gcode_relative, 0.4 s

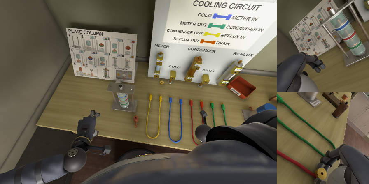R 129 -417 15, 0 0 -100, -39 -92 0, 20, tips 15 30 124, 24 65 125, 6 66 125, -10 40 64, -21 39 58. L 349 134 122, 33 -7 -94, -92 19 -34, 68, tips 15 -5 125, 23 -88 125, 6 -88 125, -10 -40 66, -21 -39 60. Base. Head -15 60. Camera 115 -18 753, 49 -13 -86, -27 -96 0

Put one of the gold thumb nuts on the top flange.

T1 G91 G1 X0.1 Y0.1 Z2.3 A0.0 B0.0 C0.0 S4.6
T1 M100 (thumb) 0.1 5.3 -2.3
T1 M100 (index) -0.4 -2.6 -1.0
T1 M100 (middle) 0.0 -2.7 -1.4
T1 M100 (ring) 0.0 -0.1 -2.7
T1 M100 (little) 0.7 1.1 -2.6
T2 G91 G1 X0.0 Y0.0 Z0.0 A0.0 B0.0 C0.0 S68.1
